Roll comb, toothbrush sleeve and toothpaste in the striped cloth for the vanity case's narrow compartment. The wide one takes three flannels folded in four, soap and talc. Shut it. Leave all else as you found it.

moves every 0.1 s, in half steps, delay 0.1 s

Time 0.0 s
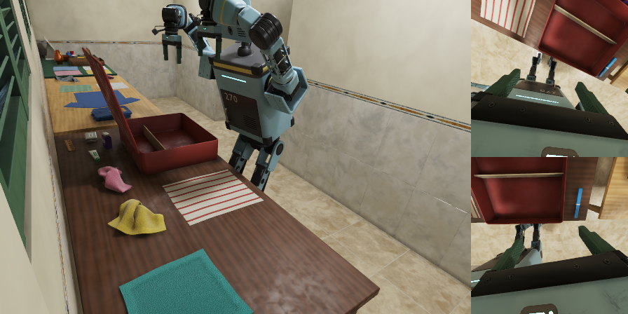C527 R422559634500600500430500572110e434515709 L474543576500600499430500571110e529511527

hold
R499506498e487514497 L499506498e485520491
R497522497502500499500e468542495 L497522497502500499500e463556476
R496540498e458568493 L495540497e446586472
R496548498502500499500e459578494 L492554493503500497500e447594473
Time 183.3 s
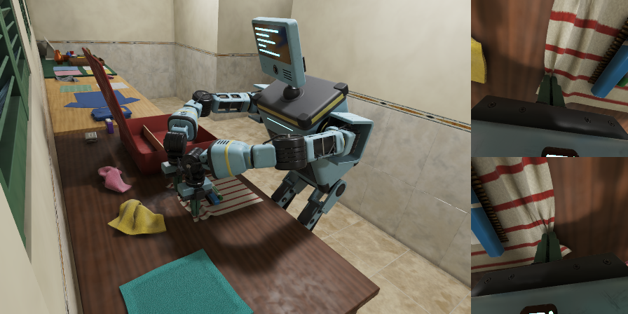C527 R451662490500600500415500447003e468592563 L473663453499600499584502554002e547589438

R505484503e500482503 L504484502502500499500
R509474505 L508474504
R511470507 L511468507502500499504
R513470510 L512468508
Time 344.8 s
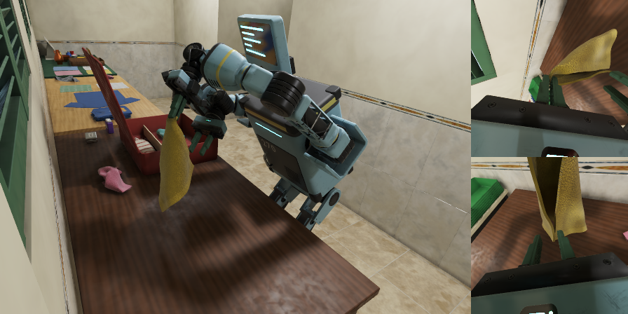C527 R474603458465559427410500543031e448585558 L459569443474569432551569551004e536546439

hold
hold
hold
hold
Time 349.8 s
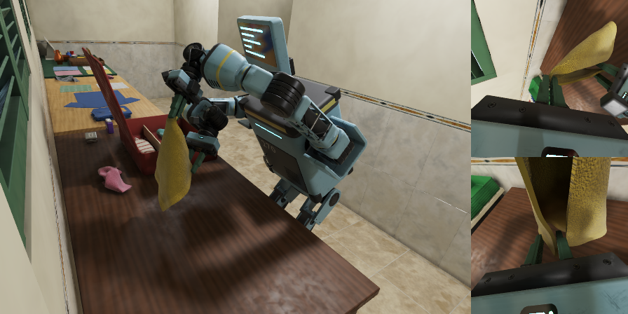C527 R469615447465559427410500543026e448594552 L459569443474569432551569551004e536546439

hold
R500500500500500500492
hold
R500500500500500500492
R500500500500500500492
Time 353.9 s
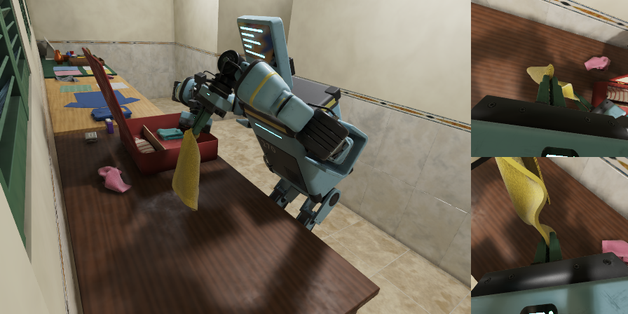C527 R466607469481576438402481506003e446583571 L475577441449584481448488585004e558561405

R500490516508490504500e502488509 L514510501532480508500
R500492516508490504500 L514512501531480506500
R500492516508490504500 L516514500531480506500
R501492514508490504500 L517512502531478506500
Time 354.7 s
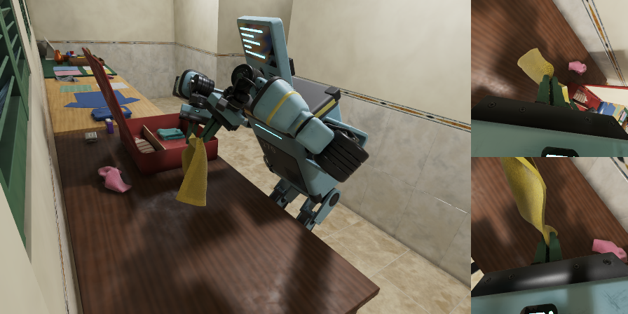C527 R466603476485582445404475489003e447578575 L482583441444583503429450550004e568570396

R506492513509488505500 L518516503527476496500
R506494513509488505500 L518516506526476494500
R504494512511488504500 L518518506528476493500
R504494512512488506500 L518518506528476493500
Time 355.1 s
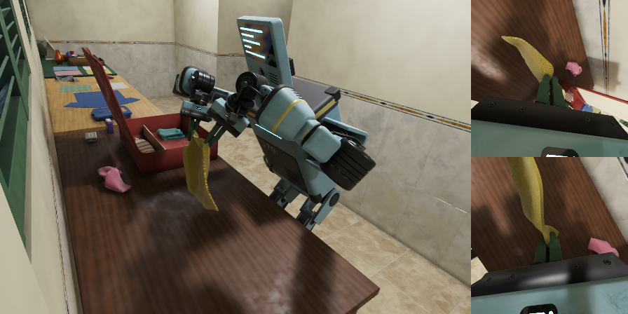C527 R467602479487586450406473479003e447576575 L485586442446583511421445526004e571574394

R506494511511488504500 L517518505528478493500e525510490
R504496512511488504500 L516518507529478495500e524512491
R504496512509488505500 L515516509529478495500
R506498511509490505500 L515516509529478492500
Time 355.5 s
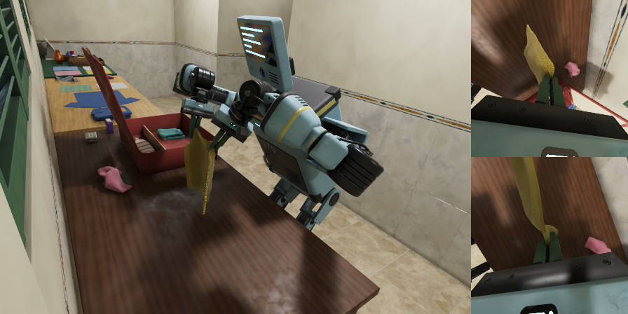C527 R468600481488589456409472468003e448574574 L489590443447583520416446500004e576577392

R506494511511490504500 L515516509529480492500
R505496509511490504500 L515518509529480492500
R505496509509490505500 L513516510529480492500
R503498507508490504500 L512514508528480493500
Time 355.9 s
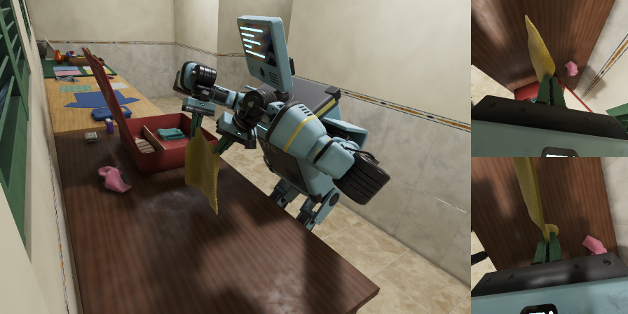C527 R470599484488592462413472459003e448572572 L492594445449580530414454476004e580581390

R503498507508490504500 L512512508525484493500
R502498506507492502500 L508512507521488494500
R503498503506496501500 L507508505515490496500
R501500502503498500500
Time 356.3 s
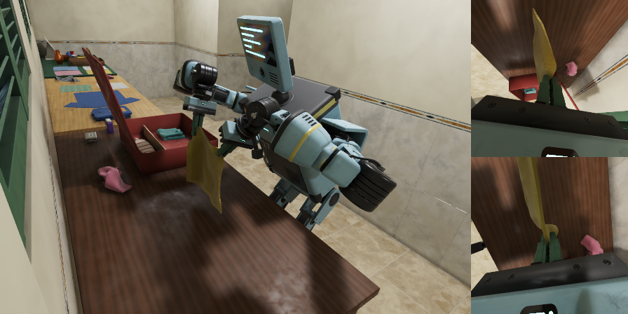C527 R470599485488594467417472452003e449571571 L495597446449577538416465458004e584584389

R501500502 L501500502502498499500
hold
hold
hold
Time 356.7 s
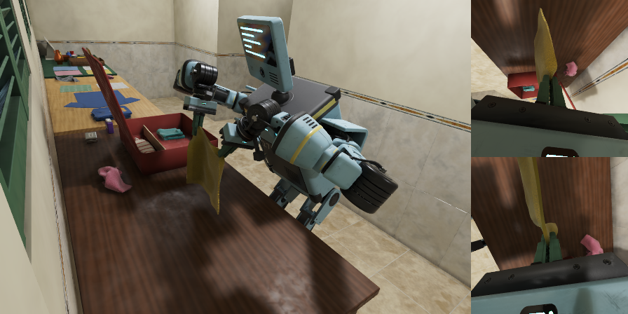C527 R471599485488594468417473451003e449571571 L495597447449576540417468455004e585585389

hold
hold
hold
hold
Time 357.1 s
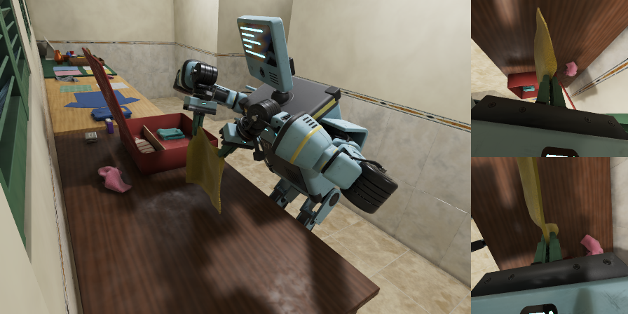C527 R471599485488594468417473451003e449571571 L495597447449576540417468455004e585585389

hold
hold
hold
hold
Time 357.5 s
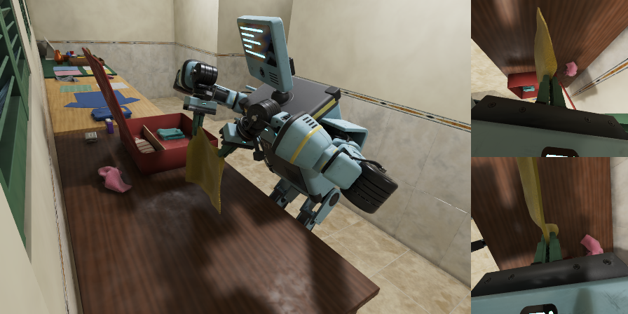C527 R471599485488594468417473451003e449571571 L495597447449576540417468455004e585585389

hold
hold
hold
R497514500501500504500 L500516497501500494500
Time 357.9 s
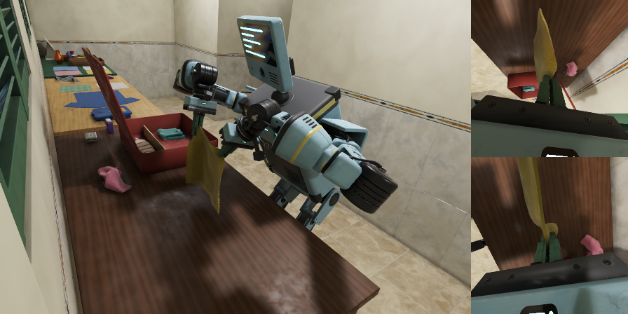C527 R471599485488594468417473451003e449571571 L495597447449576540417468455004e585585389

R494526499502500509500 L499530496503502487500
R487534493502500506500e499506496 L487538490504504486500
R477534488503500500500 L476536483503504487500
R466530481505500496500 L467530478502502493500
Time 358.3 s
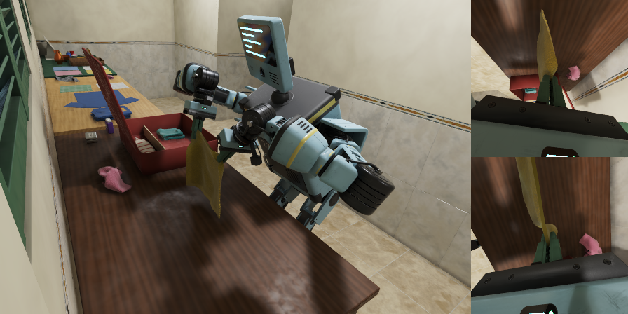C527 R469604485484594469418470451003e449572570 L494603446455579541414474456004e582587389

R461524475505498493500 L461522475502500496500e474502503
R460522473505498493500 L460522473502500496500
R460526473503500495500 L461524475502500496500
R461530475503500495500 L463532476503502495500
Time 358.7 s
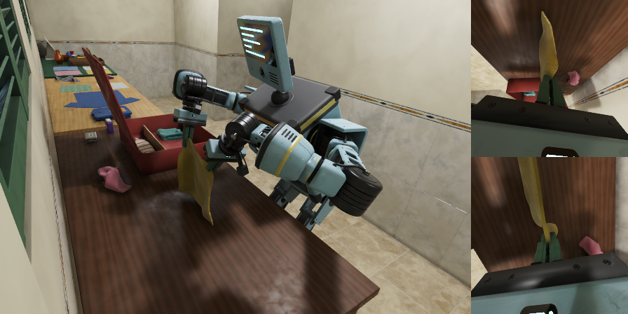C527 R461609480488595473417476450003e448576567 L486608441459580543412478457004e577588390

R465534476503498495500 L465534476
R467536478503498495500 L467536478503500497500
R468538480503500495500 L467536478503500497500
R467536478503500495500 L467536478502502496500
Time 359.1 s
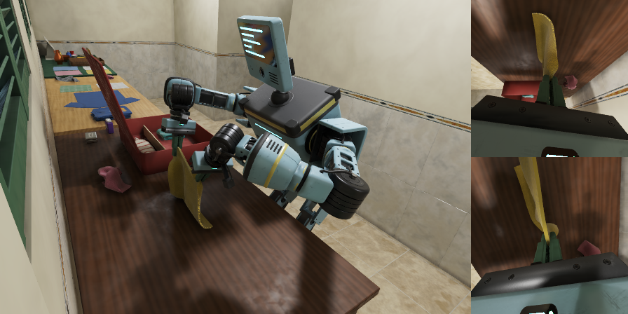C527 R453617475493597475416480449003e447581563 L478616436462581545411482457004e571592391

R467536478e502512480 L467536478
R467536478502498496500 L465536479
R467536478502500496500 L467536478500502500500
R468540480502500496500 L468538480500504500500
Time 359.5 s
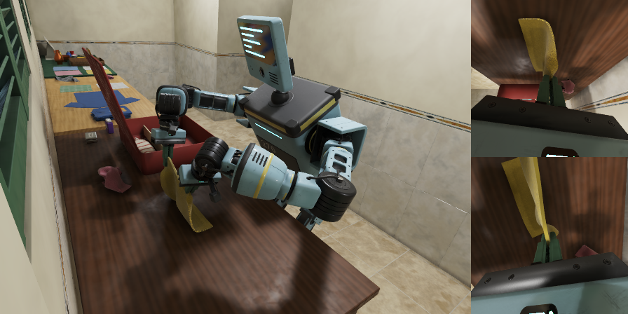C527 R445624470496597477416484448003e447585559 L470624431464581546411484458004e565596393

R471542480 L469540481498506501500
R476540483497500505500 L476540483493512508500e485514507
R483536488493500511500 L483538488488518517500e498514501
R493530495492502512500 L493532495484520521500
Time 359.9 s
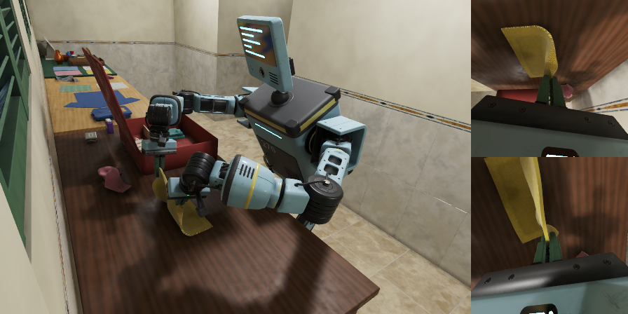C527 R439633466496597477416484448003e448590555 L464632427464581547409481464004e560600395

R501526502492502512500 L501526502482522522500
R511522507492500512500 L511520507482522522500
R517520512492500512500 L517520512482524522500
R521516514492502512500 L521518514482524522500
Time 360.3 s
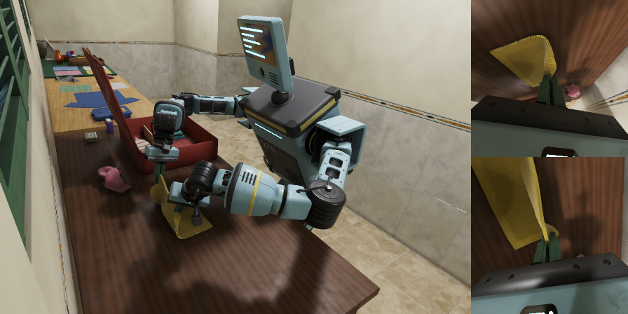C527 R439640466487595471417474450003e447593558 L464639427458580542409462482004e563603394

R523518515493502511500 L523520515482524519500
R523520515493500511500e495502525 L524520514481524518500
R523520515493500511500 L525520515481522518500
R525518515493502508500 L524520517481522518500e531504493
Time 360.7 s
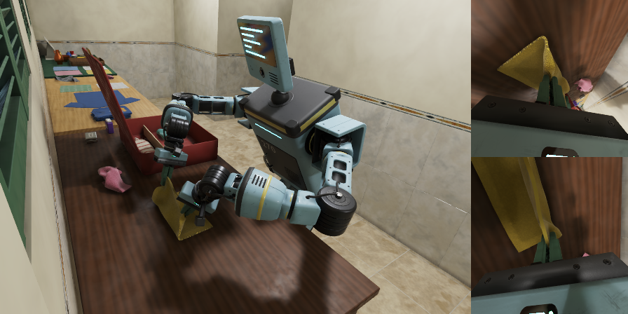C527 R444644469479592466420464453003e445594564 L469643430453579539415447504004e570606391

R523516515495502507500 L523518515483520517500
R519514513495500507500 L520516512487516513500
R515514509497500505500 L516514510491512508500
R508506504 L508504507495506504500
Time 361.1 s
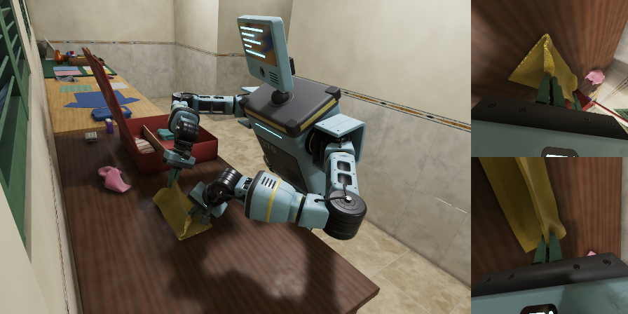C527 R449648472473589463422458455003e445595567 L474647433449578536424439523004e576607390

hold
hold
hold
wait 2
R501504504498500504500 L504506505496506501500
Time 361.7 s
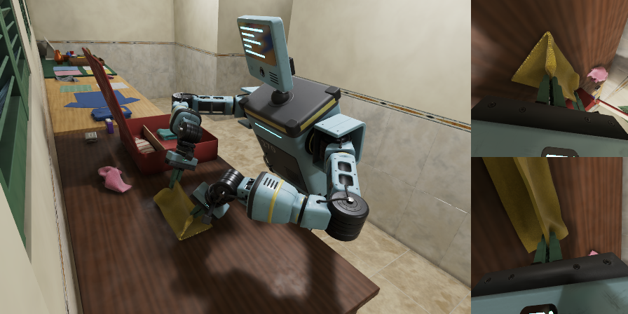C527 R450648473472589462422457455003e445596567 L475647434448578536426438526004e577608390

R502512509499500508500 L508512509491510502500
R506518513500500510500 L510518515490514503500
R507520515500498513500 L512522518488516504500
R508522517501498514500 L516524520488516502500
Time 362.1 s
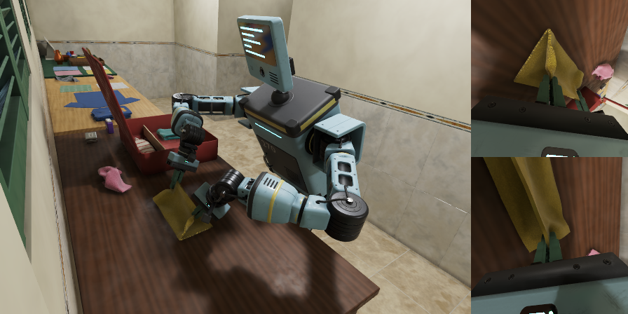C527 R450651474468587462424453455003e445597568 L476650436449579535428439534004e577608390

R510524515500500513500 L517522517490514500500
R510522512500500510500 L515520516492514499500
R509520511502500509500 L514520514494512499500
R508514509502500509500 L510516512496508498500
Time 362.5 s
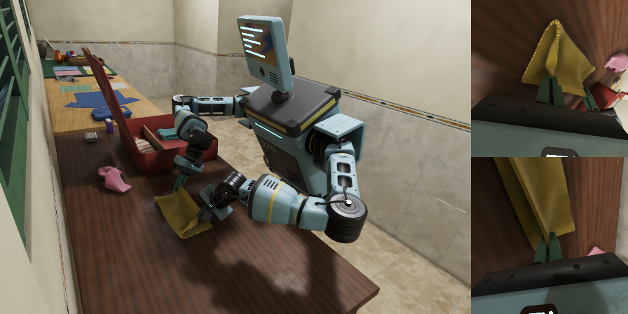C527 R452656478461584463429447454003e445599568 L479655440453581535433441546004e577610390

R506510508501498507500 L508512509497506500500
R504506505 L504506505
L503502500500502500500
hold
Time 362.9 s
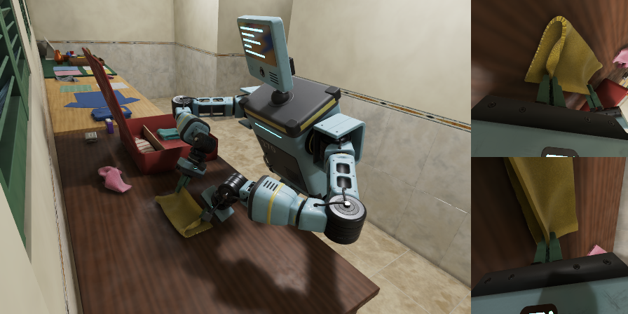C527 R454658479457583463432444453003e445600568 L481657442454582535435442550004e577611390

hold
hold
R500500500500500500519 L500500500500500500528
hold
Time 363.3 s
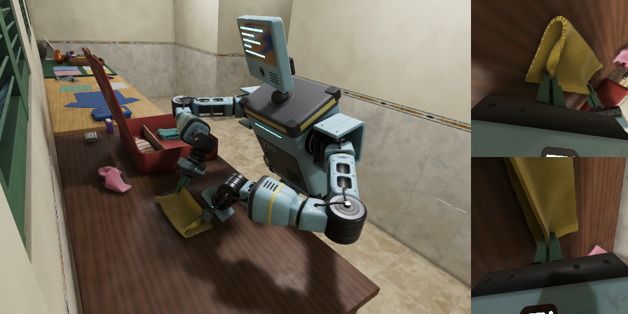C527 R454658479457583463432444453005e445600568 L481657441455582535435442550004e577611390

hold
hold
hold
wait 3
R510492510 L506502482499502498500
